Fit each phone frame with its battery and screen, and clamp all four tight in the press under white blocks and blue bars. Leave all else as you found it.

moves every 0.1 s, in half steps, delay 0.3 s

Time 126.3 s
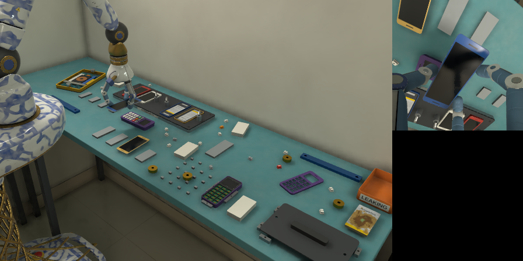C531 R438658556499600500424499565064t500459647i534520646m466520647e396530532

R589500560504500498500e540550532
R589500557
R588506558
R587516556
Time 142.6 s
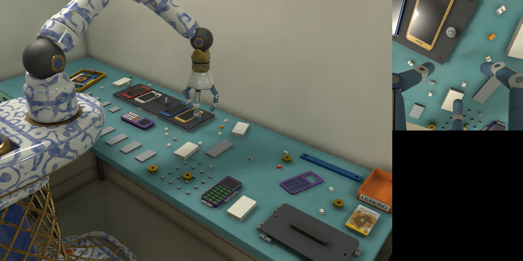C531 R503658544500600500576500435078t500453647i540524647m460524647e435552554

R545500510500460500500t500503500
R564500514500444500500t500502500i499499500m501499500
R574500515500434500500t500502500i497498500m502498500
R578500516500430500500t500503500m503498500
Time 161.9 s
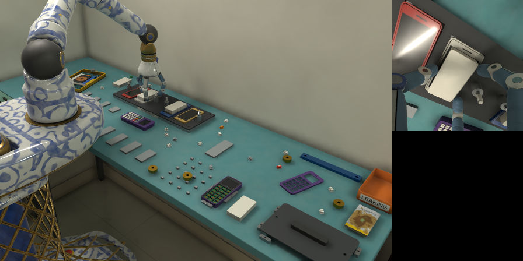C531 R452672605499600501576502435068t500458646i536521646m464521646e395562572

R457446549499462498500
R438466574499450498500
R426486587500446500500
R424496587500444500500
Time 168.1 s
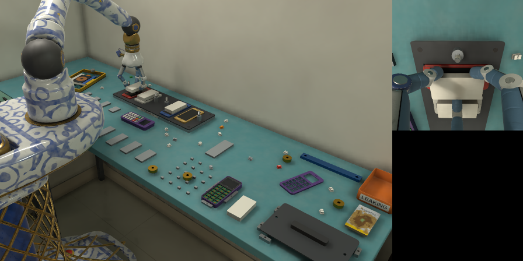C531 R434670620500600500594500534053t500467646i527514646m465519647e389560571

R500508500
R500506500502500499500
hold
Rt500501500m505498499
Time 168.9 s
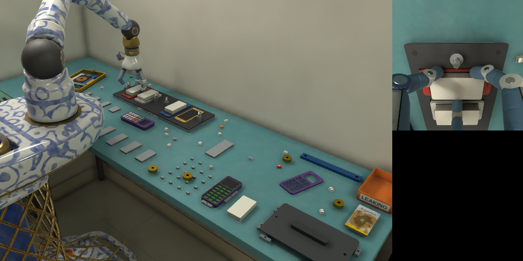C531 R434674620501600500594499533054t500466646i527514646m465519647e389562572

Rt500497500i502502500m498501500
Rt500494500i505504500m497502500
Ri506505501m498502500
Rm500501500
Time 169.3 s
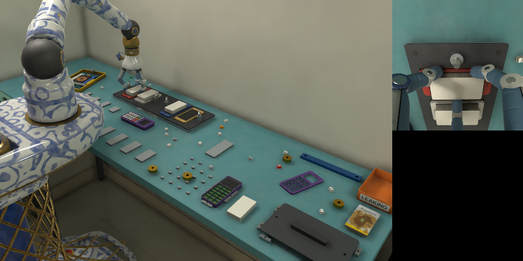C531 R434674620501600500594499533057t500465646i529514646m463520647e389562572

Ri503503501m503499500
Rt500499500
Ri501501500
hold
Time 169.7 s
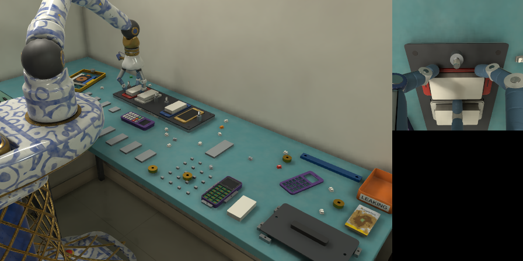C531 R434674620501600500594499533067t500459646i535519647m461522647e389562572

hold
R500480500t500504501i497498500m504498500
R497460499t500503500i495497499m505497499
R488442494500496500500t500505499i492496498m507496498
R475434490500492500500t500505499i492496498m507496498e474458473
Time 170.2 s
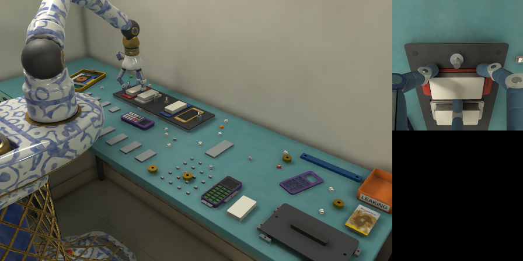C531 R434673620501600500594499533067t500459646i536520647m464521647e389561572

R440446478498486501500t500500501i501501501m499501501
R410466466498482501500
R395484462500478500500m497502501
R391494459498478501500
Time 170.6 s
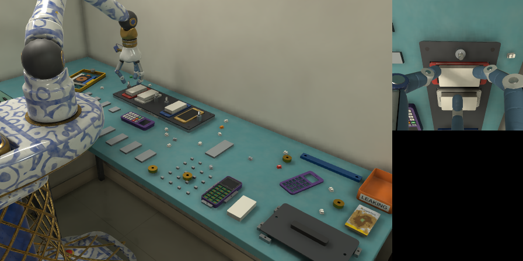C531 R430661619501600501593499537051t500465646i528516645m471516645e383552566

R393500458498478501500
R391500459498478501500e445474455
R391500459498478501500e447478454
R394502460498478501500e452480456
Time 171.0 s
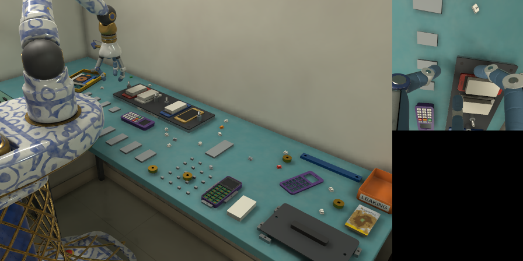C531 R407658610500600500586499551058t500463647i532518647m468519647e372543556

R394508460498478501500
R397520461498478501500
R411548467500478500500
R430570474499480503500
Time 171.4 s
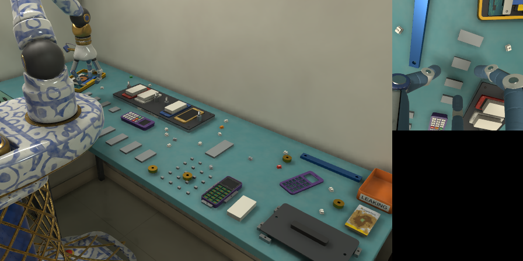C531 R388658603501600500578499563058t500463647i532519647m468519646e364539549

R459570484499486503500
R486554494
R499528498501498502500
hold
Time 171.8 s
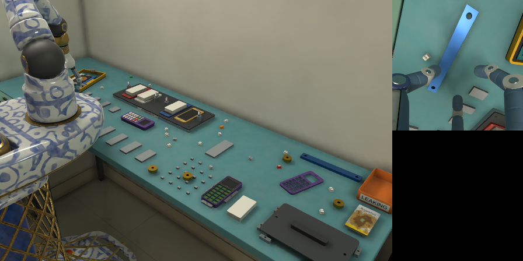C531 R367670595500600499566500575058t500463647i532519647m468519646e355544547

hold
R500500500500500500500
hold
R503508501
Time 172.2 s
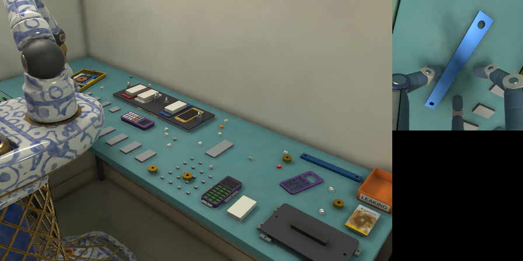C531 R367675594500600500564500577058t500463647i532519647m468519646e356545550

R503516501
R503520501
R501516502
R501512502
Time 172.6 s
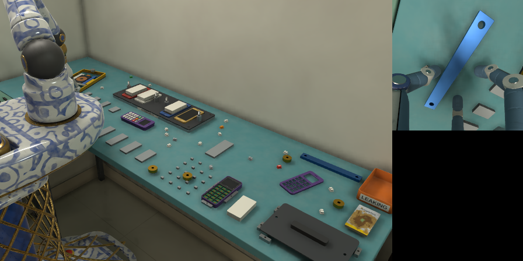C531 R367676594500600500564500577058t500463647i532519647m468519646e356546550

R500508500
R502504499
hold
Rt500500499
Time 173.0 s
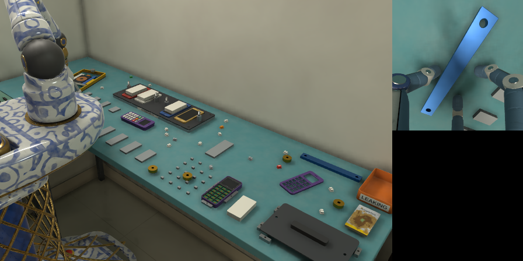C531 R367680595500600500564500577058t500463647i532518647m468519646e356548553

Rt500504499i498499500m502499500
Rt500506500i496498500m504498500
hold
Rt500499500i496498500m504498500
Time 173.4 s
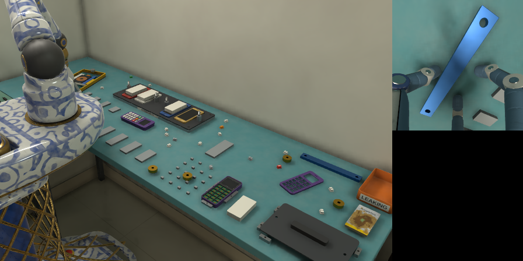C531 R367680595500600500564500577058t500463647i532518647m468519646e356548553

Ri496498500m504498500
Ri496498500m504498500
Ri496498500m504498500
Ri496498500m503498500
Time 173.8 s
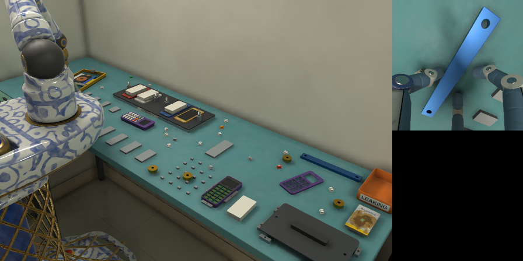C531 R367680595500600500564500577050t500466647i529517646m472516646e356548553

Ri496498500m503498500
Ri496498500m503498500
Ri496498500m503498500
Ri496498500m503498500
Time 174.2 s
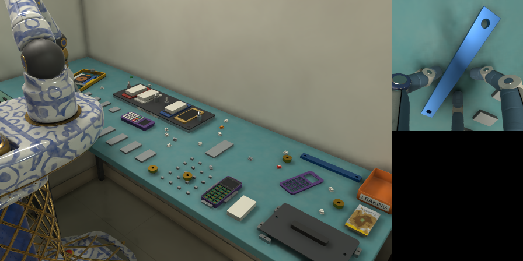C531 R367680595500600500564500577046t500465646i525515646m476514646e356548553

Ri496498500m503498500
Ri497498500m503498500
Ri497498500m503498500
Ri497498500m503498500
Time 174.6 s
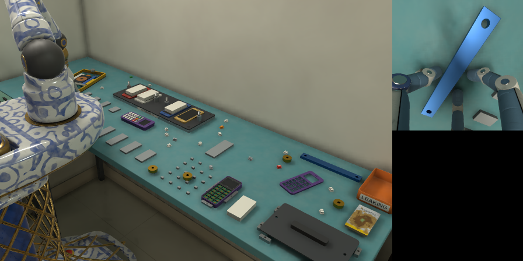C531 R367680595500600500564500577039t500465646i521512646m480512646e356548553

Ri497498500m503498500
Ri497498500m503498500
Ri497498500m503498500
Ri497498500m503498500
Ri497498500m503498500
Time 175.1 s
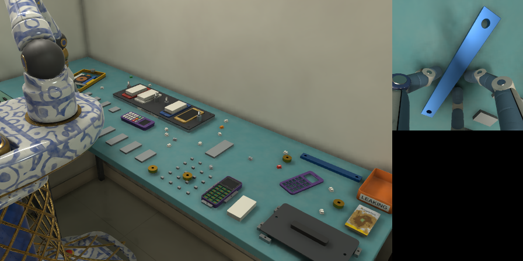C531 R367680595500600500564500577034t500465646i517510646m483510646e356548553

Ri497498500m503498500
Ri497498500m503498500
Ri497498500m503498500
Ri497498500m503498500
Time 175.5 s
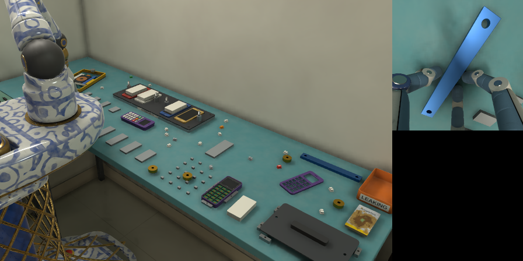C531 R367680595500600500564500577028t500465646i513508646m487507646e356548553

Ri497498500m503498500
Ri497498500m504498500
Ri496498500
Rm504498500
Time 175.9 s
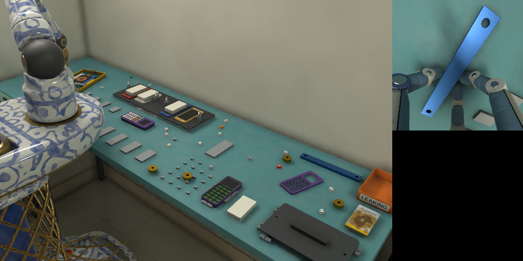C531 R367680595500600500564500577023t500465646i510506646m490505646e356548553

Ri496498500m504498500
Rt500501500i499499499m501499499
Rt500506499i494497497m505497497
Rt500509498i490495494m509495494
Rt500509497i489494493m511494493
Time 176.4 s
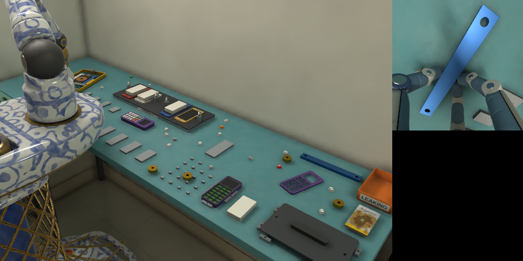C531 R367680595500600500564500577018t500464647i507504647m494503647e356548553

Rt500509497
Rt500508498
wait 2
Ri490495494
R500498500m510495494
R500494500t500507498i491495495m510495495
R500486500m509495495e489494487
R500472500e490486480
R500460500e497476475
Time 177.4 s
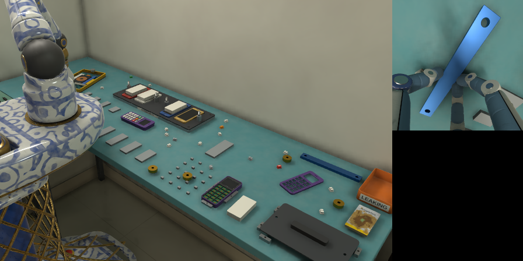C531 R367680595500600500564500577015t500467646i506503646m494503646e356548552

R502448499e501470471
R504438500e504466467
R528434507499500498500e516464474
R558436514e531468485
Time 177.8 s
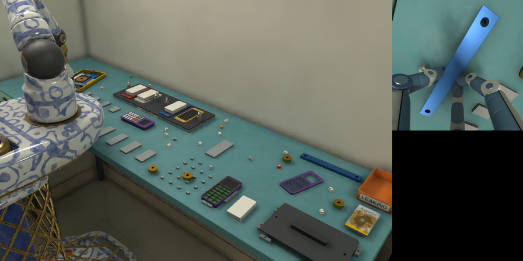C531 R367675595500600500564500576015t500467646i506503646m494503646e355546549

R584456522
R599476526502500499500
R604490528
R603496526
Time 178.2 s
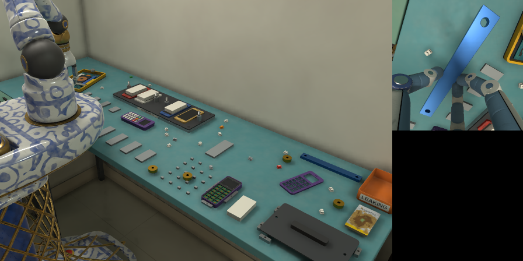C531 R375660597500600500564500577015t500467646i506503646m494503646e361537544

R603500526
R602500527
R602498527e547520537
R603498526e548524535
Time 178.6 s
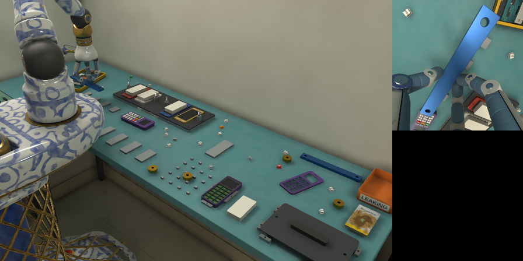C531 R397658603500600500564499577015t500467646i506503646m494503646e373538552

R603500526501498497500
R603500526
R603506526
R598514524
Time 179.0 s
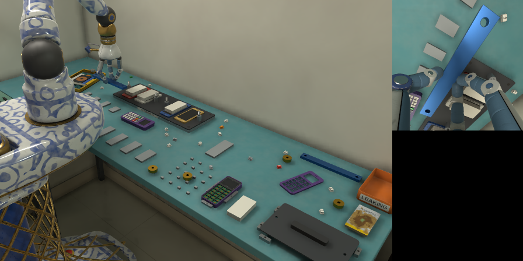C531 R419658608500600500564500577015t500467646i506503646m494503646e384543559

R578524520
R553530514
R526520508
hold
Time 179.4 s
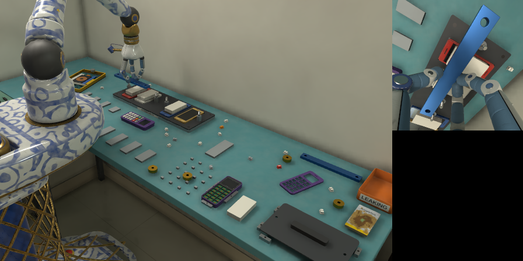C531 R438660613501600500563499577015t500467646i506503646m494503646e394549564

hold
hold
hold
hold
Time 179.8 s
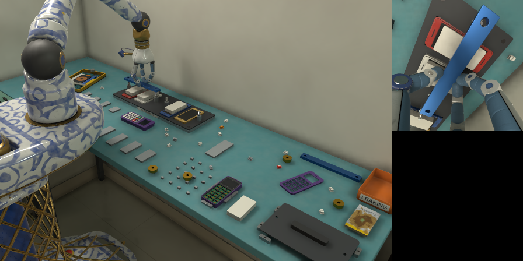C531 R445664615501600500563499577015t500467646i506503646m494503646e399553567

R501504497503500501500
R503510496
R504510498
R500508500501500502500
R500508500
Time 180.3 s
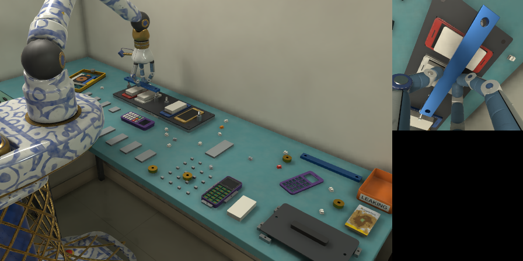C531 R445665615501600502563498577015t500467646i506503646m494503646e399553567

R500512500
R500514500
R500514500
R500512500
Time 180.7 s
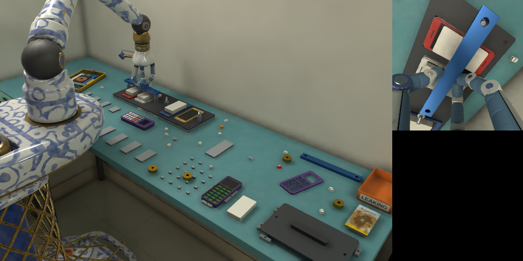C531 R445667615500600502563498577015t500467646i506503646m494503646e400554568

R500508500
hold
R499500498t500505499i493496496m507496496
Rt500502500i498499499m502499499
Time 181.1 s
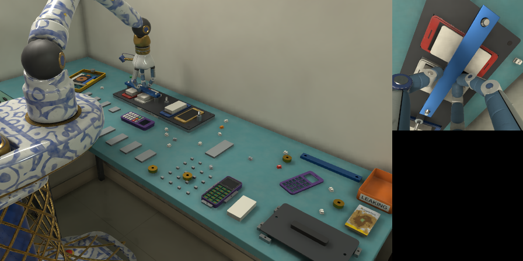C531 R445670615500600502563498577015t500467646i506503646m494503646e401556569

Rt500499500i501500500m499500500
Rt500499500i501501500m499501500
Rt500498500i502501500m498501500
Rt500498500
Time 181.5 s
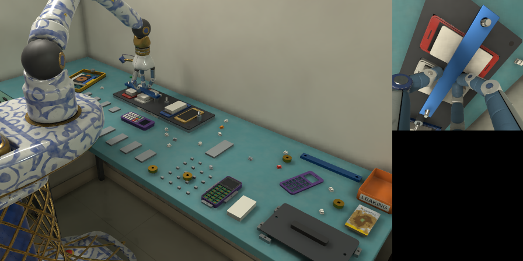C531 R445671615500600502563498577016t500466647i507503646m494503646e401556569

Rt500495500i506503500m494503500
Rt500490500i516509500m485509500
Rt500488500i522513500m478513500
Rt500493500m481511500
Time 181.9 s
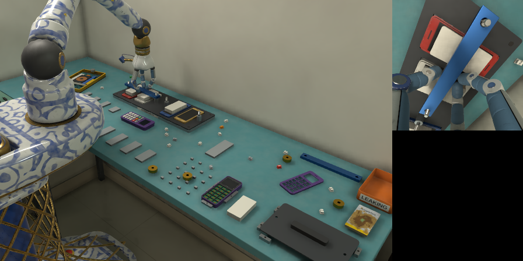C531 R445670615500600502563498577023t500463647i510505646m491505646e401556569

Rt500498500
Rt500502500
Rt500504500
Rt500505500
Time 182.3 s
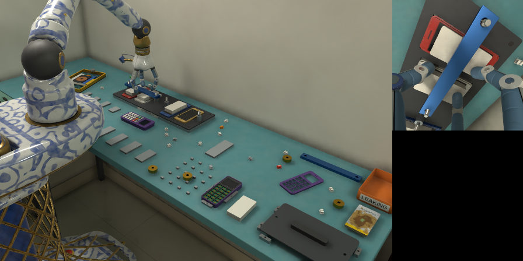C531 R445670615500600502563498577062t500453647i530517647m470517647e401556569

Rt500505500
Rt500504500
Rt500504500
Rt500504500
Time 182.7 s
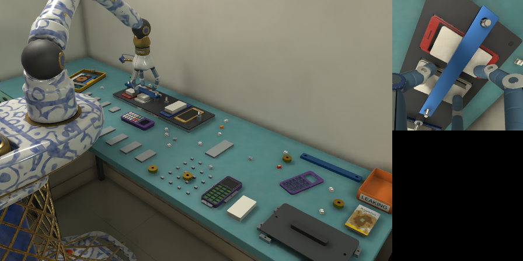C531 R445670615500600502563498577061t500458647i531518647m468518647e401556569

hold
hold
hold
hold
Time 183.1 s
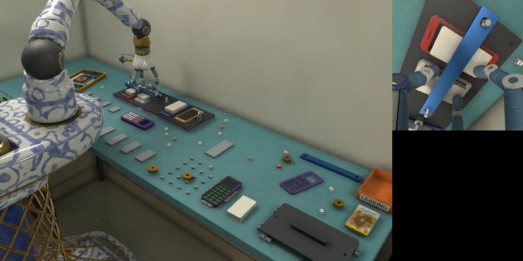C531 R445670615500600502563498577058t500463647i531518647m468518647e401556569

R500480500t500505500i496498500m504498500
R502462495e487480491
R506448471500496500500t500506500i496498500m504498500e489460477
R510446442500492500500t500506500i496498500m504498500
R516460413500490500500t500505500i496498500m504498500
R519480396498490501500i496498500m504498500
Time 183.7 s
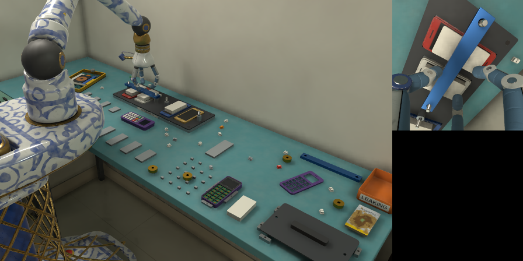C531 R445667615500600502563498577051t500466647i529517647m471517646e400554568

R519494391498490501500t500504499i496497499m504497499
R519498391498488501500t500501500i499499500m501499500
R520500388497488499500
R520500388497488499500t500499500
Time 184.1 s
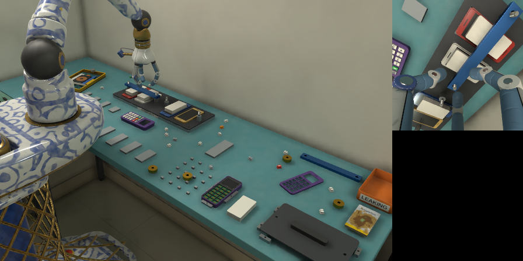C531 R448658598500600503558498581041t500472647i525514646m475515646e401541558

R520500388498488501500e528472456
R520500388498488501500e530474457
R520500388497488499500
R520500390497490499500
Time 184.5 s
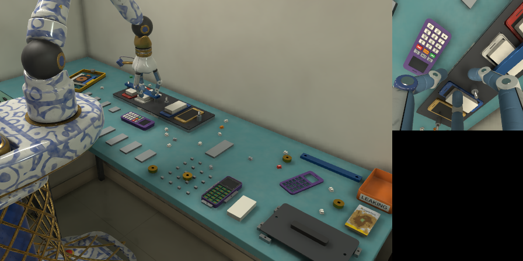C531 R452658575500600503551498586038t500474647i523513646m476514646e408532548

R523502391498490501500
R528502391498488501500
R536500396497488499500
R542500398497488499500
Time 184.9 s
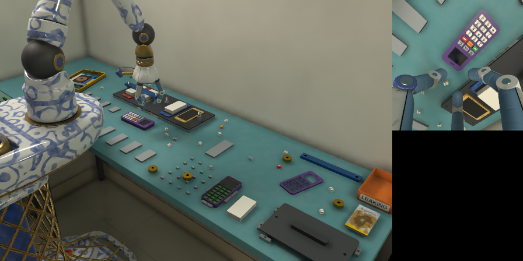C531 R457658551500600502544498590038t500473646i523513646m476514646e415527537

R541500396498488501500
R535500392498488501500e538502459
R525500390497490499500
R516502390497490499500
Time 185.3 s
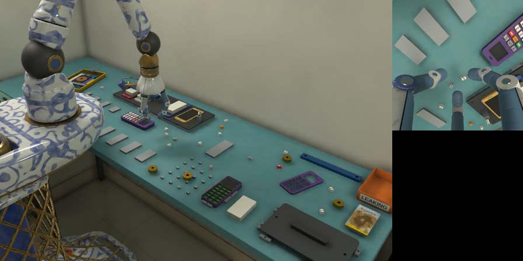C531 R465659526500600502534498594038t500473646i523513646m476514646e427525524

R507510390497488499500
R499522392497488499500
R494546410498488501500
R492568428498490501500
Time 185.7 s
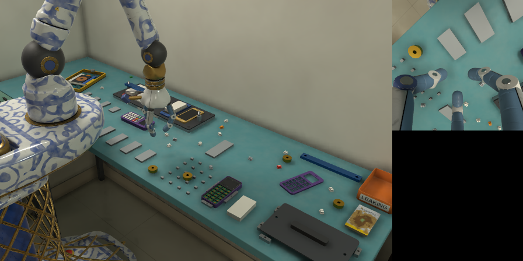C531 R469659506499600502528499596038t500473646i523513646m476514646e432525516

R493568459497492499500
R497552484499496498500
R499526498
R500508500
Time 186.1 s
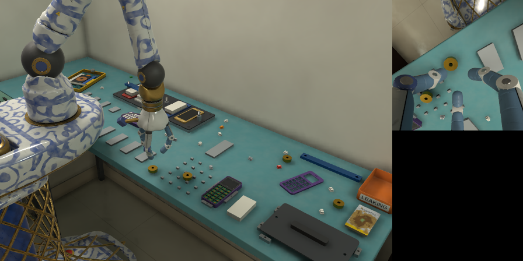C531 R469668486499600501519499598038t500473646i523513646m476514646e444530502

hold
R498500501
hold
hold
